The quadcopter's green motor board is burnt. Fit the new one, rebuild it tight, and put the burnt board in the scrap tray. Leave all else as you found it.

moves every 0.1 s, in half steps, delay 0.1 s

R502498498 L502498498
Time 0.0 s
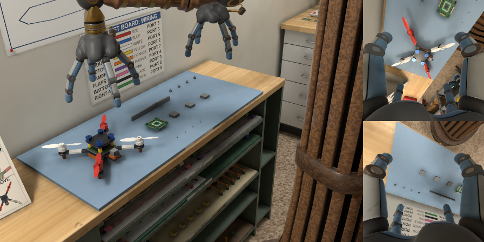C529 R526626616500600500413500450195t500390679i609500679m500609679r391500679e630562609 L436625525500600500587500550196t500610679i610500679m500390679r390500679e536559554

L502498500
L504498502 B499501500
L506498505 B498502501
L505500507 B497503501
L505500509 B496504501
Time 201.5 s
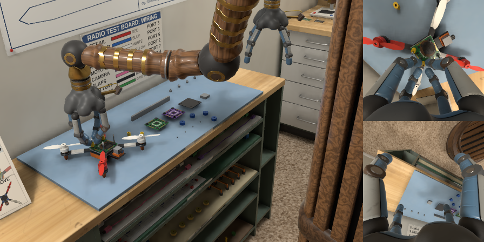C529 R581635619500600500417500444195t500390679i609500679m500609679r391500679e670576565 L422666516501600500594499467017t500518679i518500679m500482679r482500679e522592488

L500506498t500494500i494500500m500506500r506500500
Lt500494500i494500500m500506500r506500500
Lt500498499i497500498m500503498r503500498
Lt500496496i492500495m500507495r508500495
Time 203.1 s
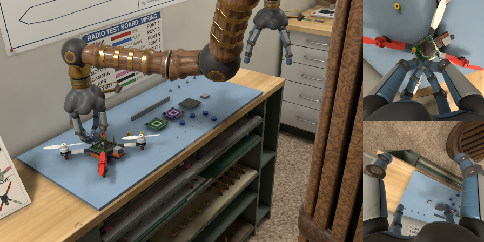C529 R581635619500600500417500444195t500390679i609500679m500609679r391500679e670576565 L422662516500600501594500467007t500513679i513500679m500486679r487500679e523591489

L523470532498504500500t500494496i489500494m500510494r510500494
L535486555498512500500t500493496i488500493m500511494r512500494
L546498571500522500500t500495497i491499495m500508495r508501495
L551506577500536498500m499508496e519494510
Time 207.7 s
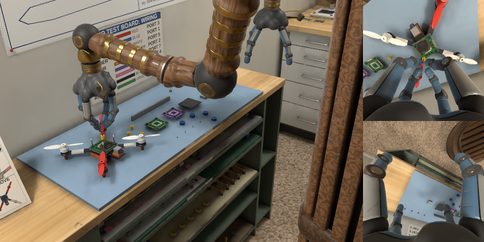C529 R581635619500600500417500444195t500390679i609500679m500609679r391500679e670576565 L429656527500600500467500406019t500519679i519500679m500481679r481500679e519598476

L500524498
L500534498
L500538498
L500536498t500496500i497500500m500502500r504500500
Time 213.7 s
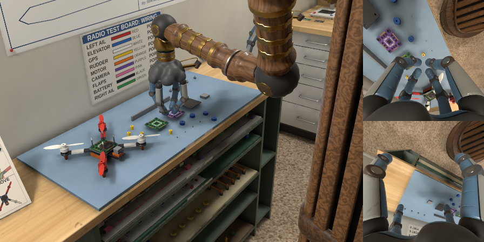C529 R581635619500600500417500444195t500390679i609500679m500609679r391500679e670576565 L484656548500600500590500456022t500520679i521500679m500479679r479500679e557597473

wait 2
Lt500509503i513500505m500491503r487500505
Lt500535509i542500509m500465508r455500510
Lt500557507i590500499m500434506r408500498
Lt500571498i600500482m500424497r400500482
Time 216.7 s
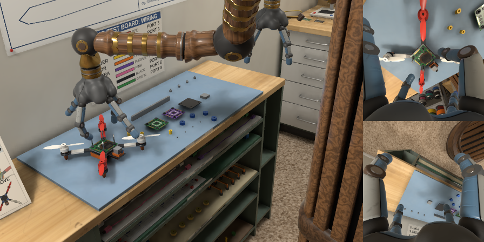C529 R581635619500600500417500444195t500390679i609500679m500609679r391500679e670576565 L431656518501600501554499584091t500560679i645500659m500449679r357500660e533583501

Lt500499500i501500499m500506499r498500498
Lt500499500m500501500
Lt500499500
Lt500494499i501500499m500503499r498500498
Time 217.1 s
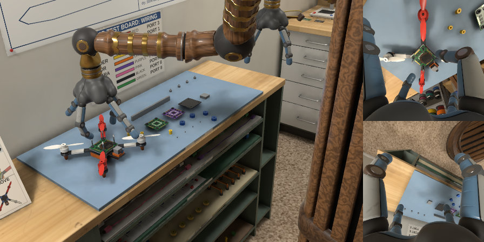C529 R581635619500600500417500444195t500390679i609500679m500609679r391500679e670576565 L431656518501600501554499584082t500554679i644500659m500452679r357500661e533583501

Lt500497500i502500498m500498500r496500497
Lt500498500i503500497r495500496
Lr496500497
hold
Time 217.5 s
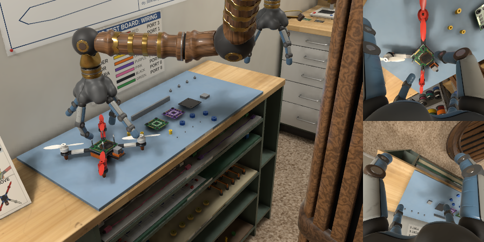C529 R581635619500600500417500444195t500390679i609500679m500609679r391500679e670576565 L431656518501600501554499584079t500550679i643500660m500451678r354500658e533583501

L500506496
L500514496
L498530498
L498544498
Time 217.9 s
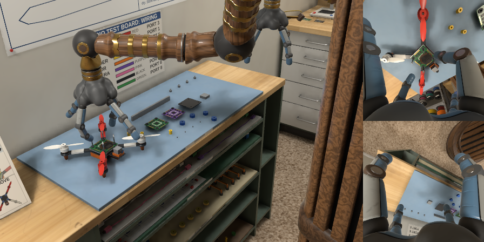C529 R581635619500600500417500444195t500390679i609500679m500609679r391500679e670576565 L431659518501600500554499584080t500549679i643500660m500450679r354500657e533583500

L500552496
L500552496
L500540496
L500524498
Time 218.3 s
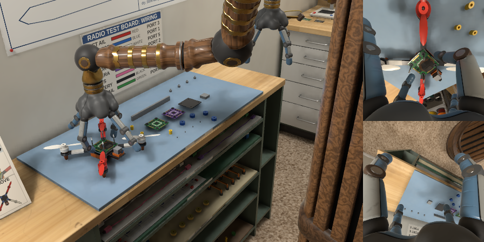C529 R581635619500600500417500444195t500390679i609500679m500609679r391500679e670576565 L431669518501600500554499584080t500549679i643500660m500450679r354500657e532585498

L500512498
hold
hold
L500498498t500499500i503500498m500501500
Lt500493500m500507500
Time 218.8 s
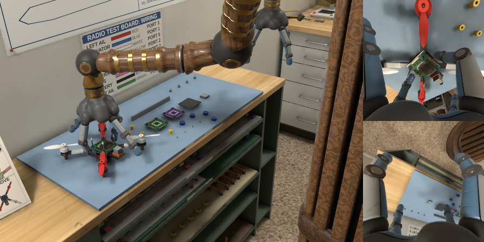C529 R581635619500600500417500444195t500390679i609500679m500609679r391500679e670576565 L431672518501600501554499584080t500549679i644500660m500450679r354500657e531586497

Lt500489500m500511500
Lt500490500m500511500
Lt500498499i499500501m500504499r502500502
Lt500498499i493500506m500504498r507500506
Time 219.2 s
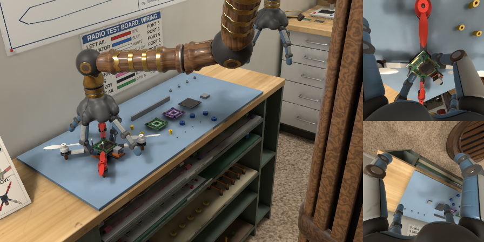C529 R581635619500600500417500444195t500390679i609500679m500609679r391500679e670576565 L431672518501600501554499584064t500541679i646500658m500458679r354500657e531586497

Lt500495499m500507498r508500506
Li492500506r508500506
Lt500495499i492500506m500506499r508500506
Li492500506
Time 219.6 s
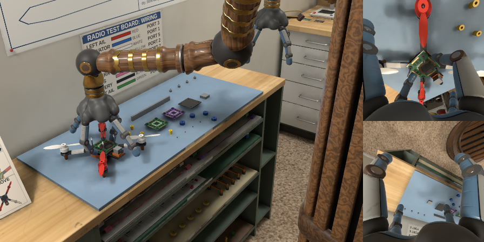C529 R581635619500600500417500444195t500390679i609500679m500609679r391500679e670576565 L431672518501600501554499584062t500540679i638500664m500459679r363500664e531586497

Li493500505r506500504
Lr505500503
hold
hold
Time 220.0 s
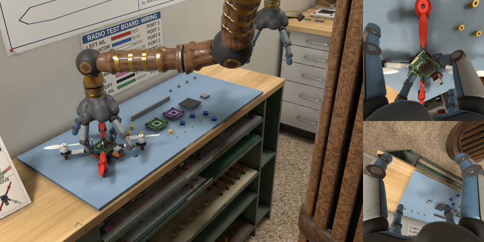C529 R581635619500600500417500444195t500390679i609500679m500609679r391500679e670576565 L431672518501600501554499584062t500540679i630500670m500459679r370500669e531586497

L500498496
L500494496
L498488498e499492510
L498480498
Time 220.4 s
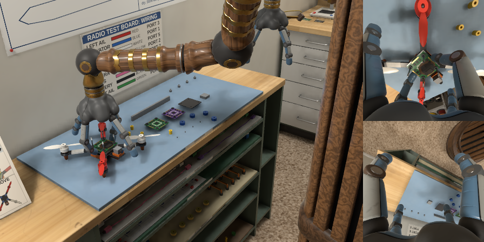C529 R581635619500600500417500444195t500390679i609500679m500609679r391500679e670576565 L431671518501600501554499584062t500540679i630500670m500459679r370500670e532586497

L500474498
L500470498
L500468496
L500468496
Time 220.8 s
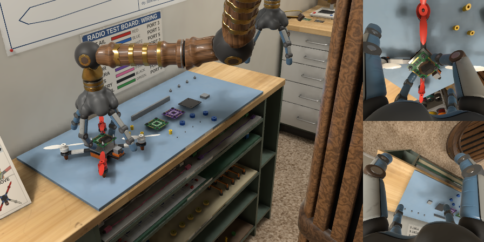C529 R581635619500600500417500444195t500390679i609500679m500609679r391500679e670576565 L431665518500600501554499584062t500540679i630500670m500459679r371500670e532585499

L500470498
L498476498
L498484498
L498490496
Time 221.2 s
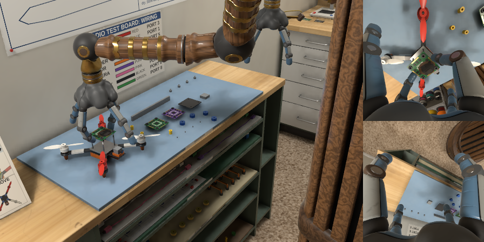C529 R581635619500600500417500444195t500390679i609500679m500609679r391500679e670576565 L431659518500600501554499584062t500540679i630500670m500459679r371500670e533584500

L500494496
hold
hold
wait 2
L500494498500504500500
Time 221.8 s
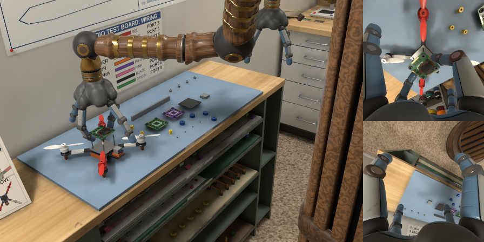C529 R581635619500600500417500444195t500390679i609500679m500609679r391500679e670576565 L431658518501600501554499584062t500540679i630500670m500459679r371500670e533583500

L498488496500508500500
L492482483500516500500
L485480468500522500500
L473488449500532500500
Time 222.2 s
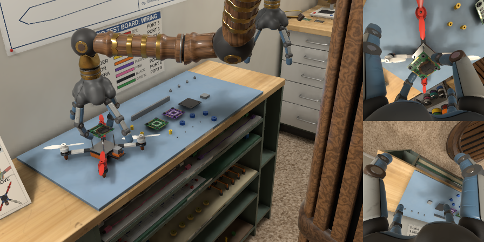C529 R581635619500600500417500444195t500390679i609500679m500609679r391500679e670576565 L430656516500600500562500579062t500540679i630500670m500459679r371500670e533584500

L462498430500540500500
L454504415500544500500
L448504407502548500500e448526455
L447502403502550500500e446524455
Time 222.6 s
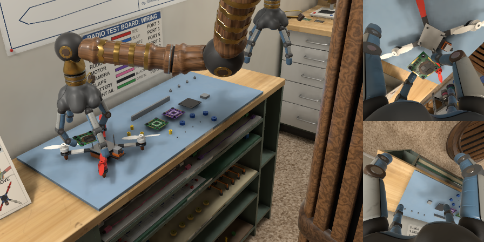C529 R581635619500600500417500444195t500390679i609500679m500609679r391500679e670576565 L419655498500600500586500552062t500540679i630500670m500459679r371500670e523591489

L447502403500550500500
L447502403500548500500
L447502403502548500500
L447502403502550502500
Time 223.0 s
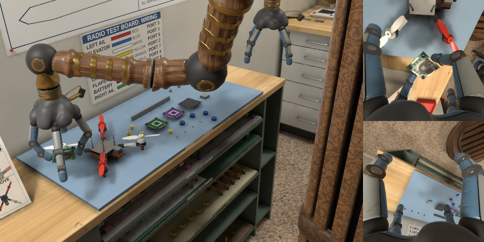C529 R581635619500600500417500444195t500390679i609500679m500609679r391500679e670576565 L407656478501600500599499516062t500540679i630500670m500459679r371500670e510596478

L449504403500550502500
L449502403500550502500e445500467
L447502405502550502500
L447502405502550502500
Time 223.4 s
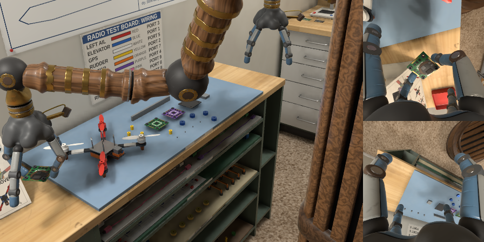C529 R581635619500600500417500444195t500390679i609500679m500609679r391500679e670576565 L397656460501600500598499482062t500540679i630500670m500459679r371500670e501597471

L449502405500548502500
L447500405500544502500
L447500405500540502500
L447500405500532504500e436478472
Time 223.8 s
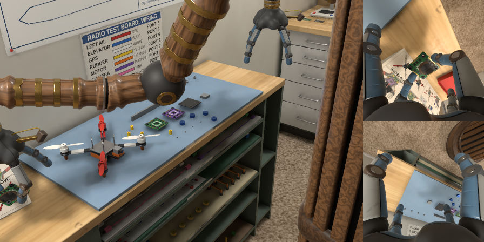C529 R581635619500600500417500444195t500390679i609500679m500609679r391500679e670576565 L385657439502600501586499448062t500540679i630500670m500459679r371500670e487595463

L447500405500524504500e434474472
L449500405498516502500e433472466
L449500405498508502500e433468462
L446500407e432462457
